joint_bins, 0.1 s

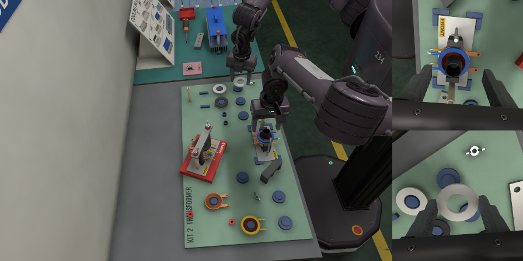R joints 115 57 -123 113 -74 8 78, 437 -273 865, 0 0 -100, -90 43 0, 57. L joints 115 15 -110 112 -68 17 96, 391 11 903, 0 0 -100, 100 1 0, 70. Torso joints 658. Base. Camera 587 587 1659, 4 -61 -79, -100 4 -9

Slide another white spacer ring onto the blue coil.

130 119 134 132 124 133 134 110 131 135 125 124 126 132 116 169 128 128 128 128
